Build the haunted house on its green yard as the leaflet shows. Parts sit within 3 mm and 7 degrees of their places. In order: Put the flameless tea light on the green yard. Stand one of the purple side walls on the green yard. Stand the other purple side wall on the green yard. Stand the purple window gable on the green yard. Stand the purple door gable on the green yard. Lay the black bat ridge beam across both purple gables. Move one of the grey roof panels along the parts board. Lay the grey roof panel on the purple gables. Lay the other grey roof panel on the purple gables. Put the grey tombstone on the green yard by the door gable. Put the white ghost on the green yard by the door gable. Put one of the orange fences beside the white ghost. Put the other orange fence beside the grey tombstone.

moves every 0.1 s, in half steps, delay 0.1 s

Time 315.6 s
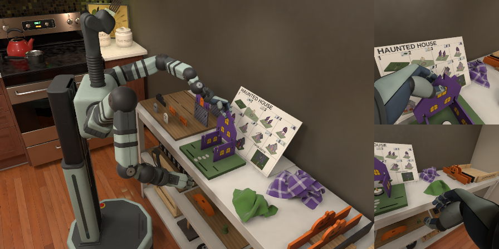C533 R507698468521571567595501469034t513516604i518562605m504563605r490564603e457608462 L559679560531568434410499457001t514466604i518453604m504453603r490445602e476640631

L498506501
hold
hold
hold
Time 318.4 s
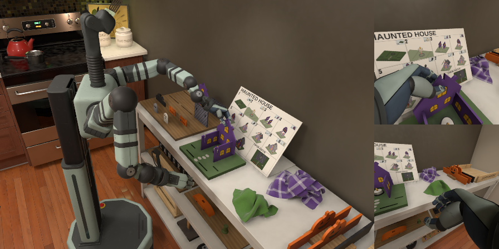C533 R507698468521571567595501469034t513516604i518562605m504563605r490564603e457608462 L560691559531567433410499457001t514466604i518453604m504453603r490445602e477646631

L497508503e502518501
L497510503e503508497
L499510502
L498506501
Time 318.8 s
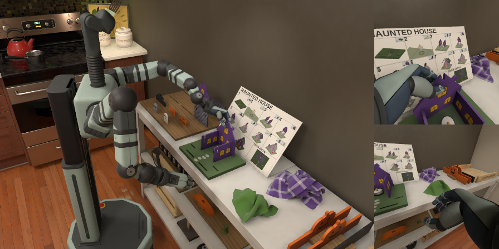C533 R507698468521571567595501469034t513516604i518562605m504563605r490564603e457608462 L560693560531567433410499457001t514466604i518453604m504453603r490445602e478649631

L496504501
hold
hold
hold
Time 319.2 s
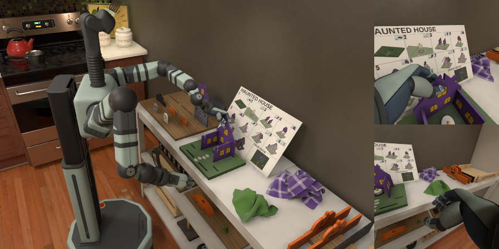C533 R507698468521571567595501469034t513516604i518562605m504563605r490564603e457608462 L560694559531567433410499457001t514466604i518453604m504453603r490445602e478649631

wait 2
Lt499497499i499504499m500504499
Lt500499500i500501500m500501500
Lt500501500i500499500m500499500r500499500
hold
Li500499500m500499500r500498500
L498498501t500500499i500499500m500499500r500498500
Lt500504500i500495500m500495500r500495500
Lt499512499i500490500m500490501r500493500
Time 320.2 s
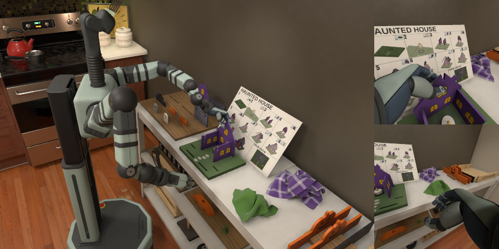C533 R507698468521571567595501469034t513516604i518562605m504563605r490564603e457608462 L560694559531567433410499457005t514469605i518451605m504451603r490443602e478649631

Lt499514500i500487501m500486502r500490500
Lt499512500i500489501m499488502r500491500
Lr500495500
Li499499500m499498500r500499500
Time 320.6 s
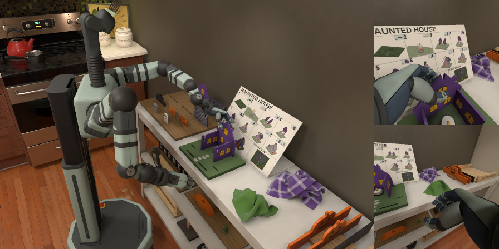C533 R507698468521571567595501469034t513516604i518562605m504563605r490564603e457608462 L560694559531567433410499457031t513482604i518438605m504438605r490432602e478649631

Lr500502500
Lm500501500r500503500
L497496503r500503500
L497488505r500503500
L495476510r500503500
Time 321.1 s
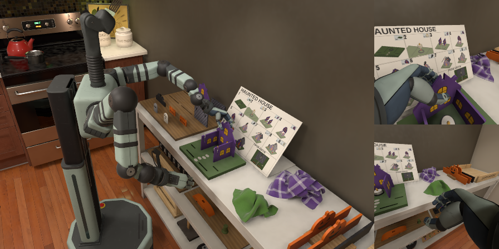C533 R507698468521571567595501469034t513516604i518562605m504563605r490564603e457608462 L560694559531567433410499457034t513484605i517438605m503437605r490434602e478649631

L492464517
L491456534
L486460560
L483468586500498500500
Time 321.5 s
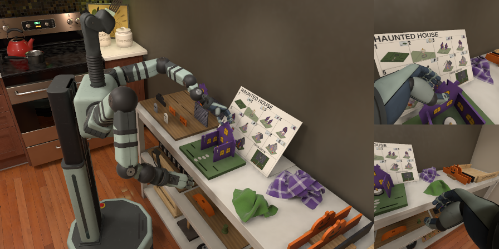C533 R507698468521571568595501469034t513516604i518562605m504563605r490564603e457608462 L559688563531567433410499457034t513484605i517438605m503437605r490437602e476645635

L482480609e458496579
L480486620502498501500e452504580
L482488626502496501500
L482488626
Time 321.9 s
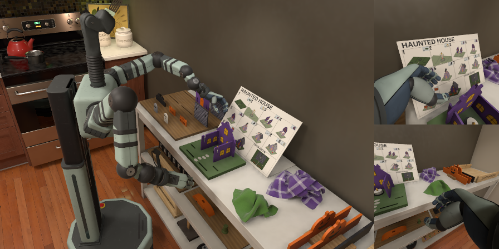C533 R507698468521571567595501469034t513516604i518562605m504563605r490564603e457608462 L555683584532568434411499455034t513484605i517438605m503437605r490437602e467643650

L484490625502498499500
L483490628502498499500
L484488625502496499500e443512550
L485488627
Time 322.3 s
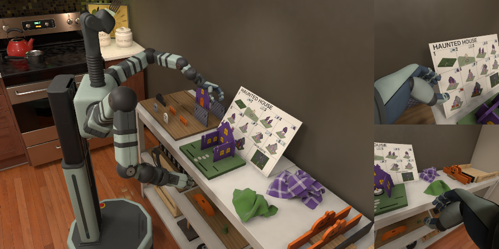C533 R507698468521571567595501469034t513516604i518562605m504563605r490564603e457608462 L551681610533568435411499453034t513484605i517438605m503437605r490437602e454644665

L483492623502498501500
L483488623502498501500
L482490624502496501500
L481490622
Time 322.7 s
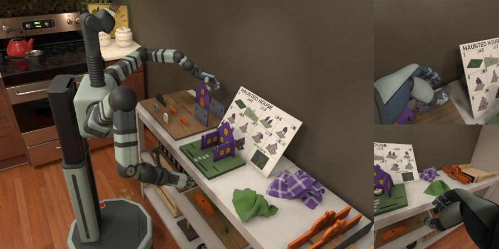C533 R507698468521571567595501469034t513516604i518562605m504563605r490564603e457608462 L548679637535570437413499452034t513484605i517438605m503437605r490437602e443645673

L479494621500496500500
L472502614502496499500
L461518603
L453530584502498499500
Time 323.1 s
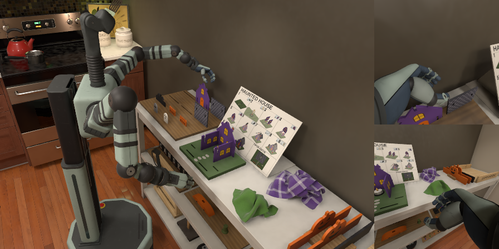C533 R507698468521571567595501469034t513516604i518562605m504563605r490564603e457608462 L543679663536570438414500449034t513484605i517438605m503437605r490437602e435646677

L456540563
L465540537
L480530516
L491520505501498502500
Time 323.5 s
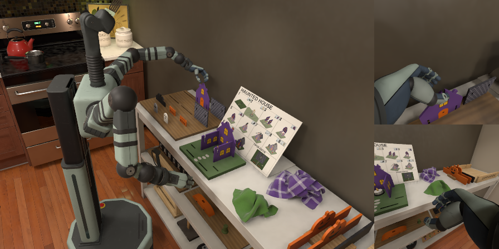C533 R507698468521571567595501469034t513516604i518562605m504563605r490564603e457608462 L535686677537570439414501448034t513484605i517438605m503437605r490437602e427650680

hold
hold
hold
hold
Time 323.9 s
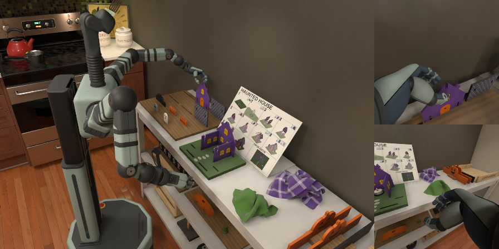C533 R507698468521571567595501469034t513516604i518562605m504563605r490564603e457608462 L534689677537571440415500448034t513484605i517438605m503437605r490437602e426651680

hold
hold
hold
L499498496
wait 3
L499506498t500497500i500503500m500502500r500503500
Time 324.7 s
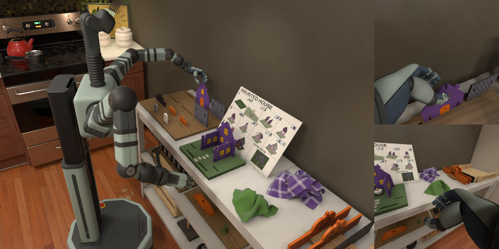C533 R507698468521571567595501469034t513516604i518562605m504563605r490564603e457608462 L534689677537571440415500448034t513484605i517438605m503437605r490437602e427651680

L501514496t500495500i500505500m500505500r500505500
L502528491t500495500i500505500r500505500e506518500
L503536489499502498500t500495500i500505500m500505500r500505500e506522500
L502532493t500498500i500502500m500502500r500504500e508514498
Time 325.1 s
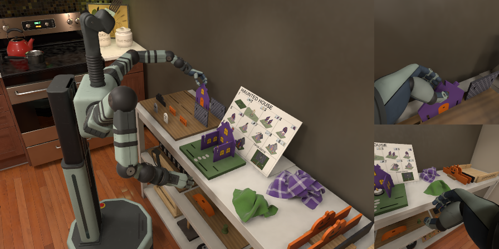C533 R507698468521571567595501469034t513516604i518562605m504563605r490564603e457608462 L534693676537571439415500448025t513480605i517442605m503442605r490442602e427652680

L501520496t500494499i500503500
Lt500499500i500501500m500501500
Lt500497499i500502499
L498498499t501490497i500506498m500503499
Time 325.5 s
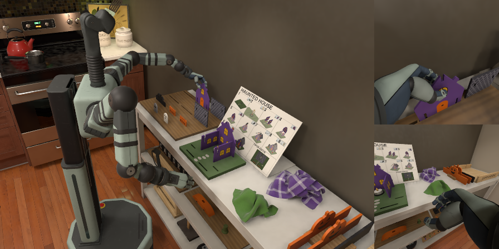C533 R507698468521571567595501469034t513516604i518562605m504563605r490564603e457608462 L535697675537570439414500449019t513476604i517445605m503443605r490445602e428655680

Lt500501500i501500500m500499500
Lt500496499i500502500m500501500
Lt500493498i500504499m500502499
Lt500492500i500505500m500506499
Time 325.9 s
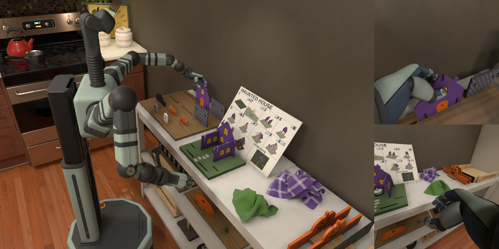C533 R507698468521571567595501469034t513516604i518562605m504563605r490564603e457608462 L535697675537570439414500448014t513472603i518448605m503444605r490445602e428655680

Lt500493501i500505500m500506499
Lt500495501i500504500m500506499
Lt500494500i500506499m500506499
Lt500490498i500507498m500506498
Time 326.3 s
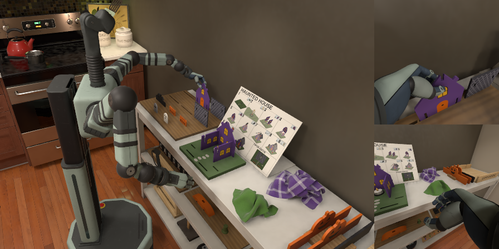C533 R507698468521571567595501469034t513516604i518562605m504563605r490564603e457608462 L535697675537570439414500448003t513467604i518451605m503451604r490445602e427655680

Lt500487496i500506498m500506498
Lt501484494m500506498
Lt500486495
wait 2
L499494498
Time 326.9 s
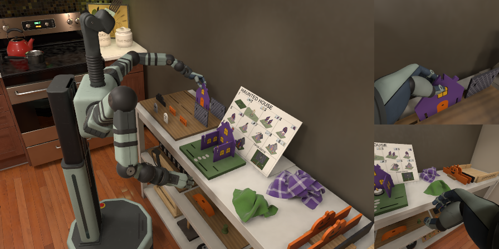C533 R507698468521571567595501469034t513516604i518562605m504563605r490564603e457608462 L535697675537570439414501448001t513465605i519451605m503452604r490445602e428655680

L499488498
L495470497
L490452495
L480428489
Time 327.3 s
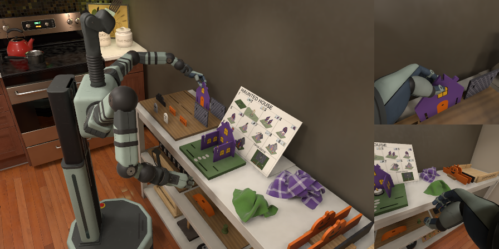C533 R508698468521571567595501469034t513516604i518562605m504563605r490564603e457608462 L535693675537570439414500449001t513465605i519451605m503452604r490445602e427654680

L467410480
L458398470
L457398458
L467414437
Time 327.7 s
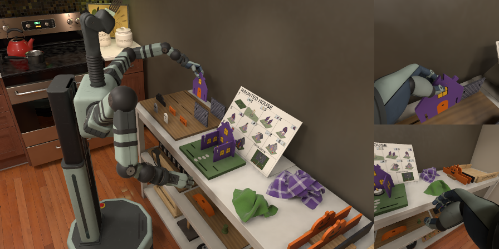C533 R507698468521571567595501469034t513516604i518562605m504563605r490564603e457608462 L528675670537570439414501448001t513465605i519451605m503452604r490445602e422650681

L483438418
L501462394
L513478380
L517486372e549478484
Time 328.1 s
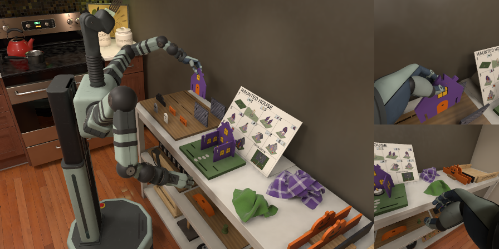C533 R507698468521571567595501469034t513516604i518562605m504563605r490564603e457608462 L526664651537570439414500448001t513465605i519451605m503452604r490445602e422645680

L517486370
L515488371
L515486371
L515488371
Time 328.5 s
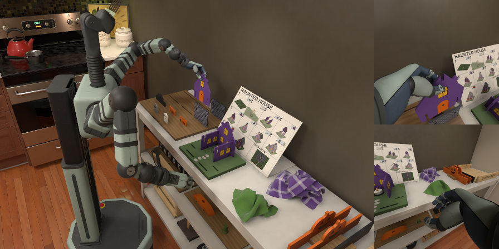C533 R507698468521571567595501469034t513516604i518562605m504563605r490564603e457608462 L531661621537571439414500448001t513465605i519451605m503452604r490445602e437637673

L517488372e580460438
L517488370e580462429
L515488373499500498500e576462418
L514490373e570462409
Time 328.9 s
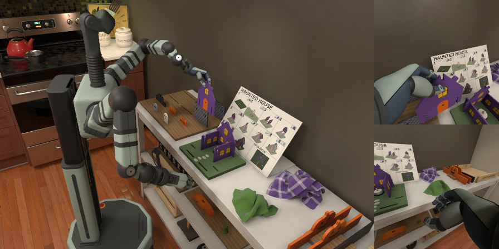C533 R507698468521571567595501469034t513516604i518562605m504563605r490564603e457608462 L535659597537571439414500448001t513465605i519451605m503452604r490445602e450630663

L511496372e565468400
L510506374e560476397
L508514375e554486393
L505522386e545496397
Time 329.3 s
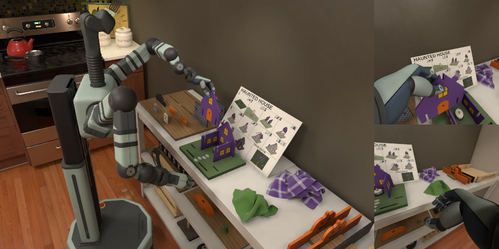C533 R507698468521571567595501469034t513516604i518562605m504563605r490564603e457608462 L539659570537571440414501448001t513465605i519451605m503452604r490445602e464623643

L502528398
L499528423
L498528451
L498522478
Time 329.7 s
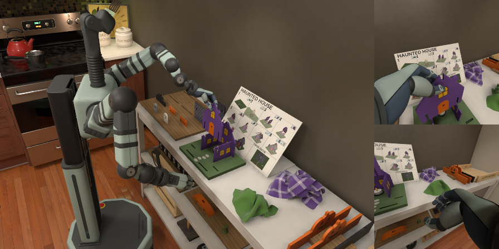C533 R507698467521571568595501469034t513516604i518562605m504563605r490564603e457608462 L540665550537571440415501448001t513465605i519451605m503452604r490445602e471622623

L496514495
L496506501
hold
hold
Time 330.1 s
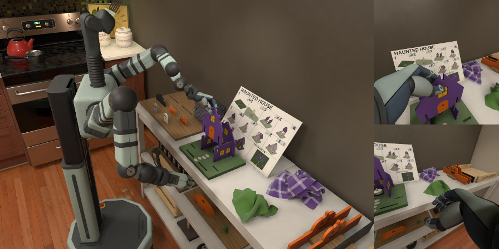C533 R507698468521571567595501469034t513516604i518562605m504563605r490564603e457608462 L540668548538570440415501448001t513465605i519451605m503452604r490445602e473624620

hold
hold
hold
hold
hold
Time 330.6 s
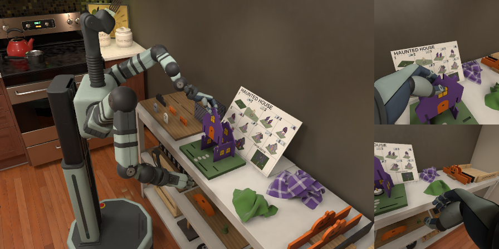C533 R507698468521571567595501469034t513516604i518562605m504563605r490564603e457608462 L540668548538571440415501448001t513465605i519451605m503452604r490445602e473624620

L497498503
L495498506
hold
hold
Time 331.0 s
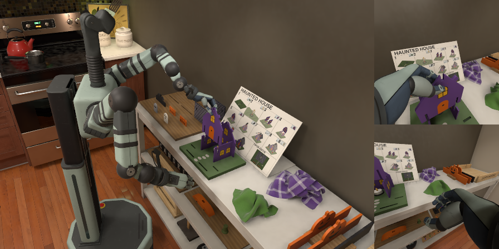C533 R507698468521571567595501469034t513516604i518562605m504563605r490564603e457608462 L540668548538571440415501448001t513465605i519451605m503452604r490445602e473624620

hold
L499500502
L498502501502502499500
L496506501502504499500
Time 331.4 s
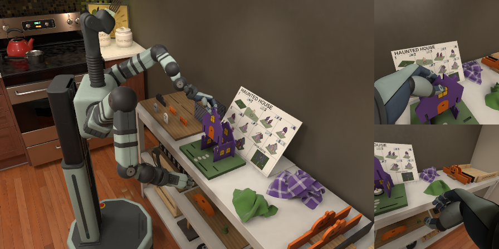C533 R507698468521571567595501469034t513516604i518562605m504563605r490564603e457608462 L540668548537571440414501448001t513465605i519451605m503452604r490445602e473624621

L496508501501504498500
L496510501501504498500
L496510499
L496508501
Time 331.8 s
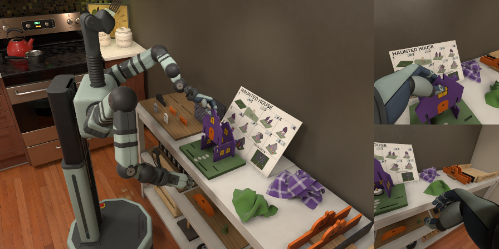C533 R507698468521571567595501469034t513516604i518562605m504563605r490564603e457608462 L540670548536571440413503451001t513465605i519451605m503452604r490445602e473625621

L496508501
L496508501
L496510501
L499510502
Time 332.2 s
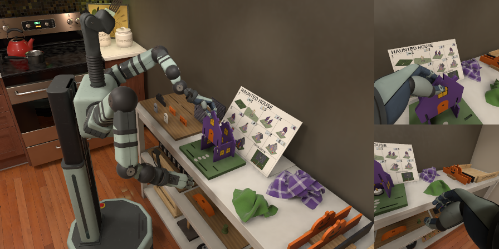C533 R507698468521571567595501469034t513516604i518562605m504563605r490564603e457608462 L540672548536571440413503451001t513465605i519451605m503452604r490445602e473626621

L499508502
L497508503
L496508501
L497510503
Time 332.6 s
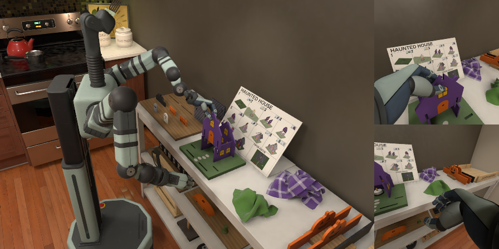C533 R507698468521571567595501469034t513516604i518562605m504563605r490564603e457608462 L540675548536571440413503451001t513465605i519451605m503452604r490445602e474627621

L499510502
L499508502
L496508501
L496508501
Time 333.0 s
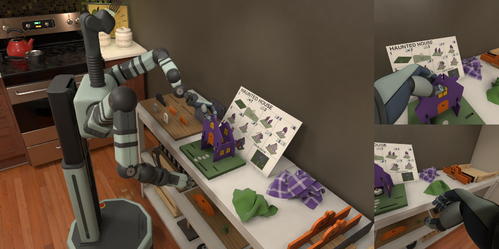C533 R507698468521571567595501469034t513516604i518562605m504563605r490564603e457608462 L540677548536571440413503451001t513465605i519451605m503452604r490445602e474628621

L496508501
L497508503
L497508503
L499506502e504512501
